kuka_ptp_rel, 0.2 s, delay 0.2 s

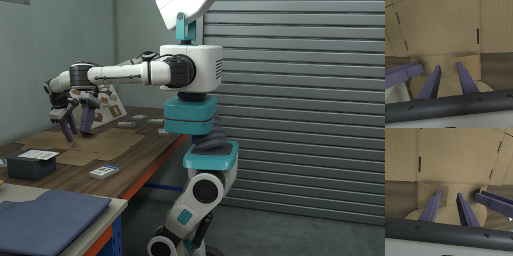R joints 91 25 -110 64 -59 59 -150, 579 -83 48, 1 41 -91, 1 91 41, 40. L joints 86 17 -102 58 -65 62 -147, 582 28 48, -1 -41 -91, 2 91 -41, 40. Torso joints 328. Base. Camera -255 1376 483, 20 -95 -25, -98 -21 3

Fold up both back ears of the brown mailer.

R: PTP_REL {A1 1.95, A2 0.05, A3 -0.75, A4 1.31, A5 -0.92, A6 0.88, A7 2.09}
L: PTP_REL {A1 1.76, A2 -0.23, A3 -0.54, A4 0.53, A5 -0.41, A6 1.58, A7 1.73}
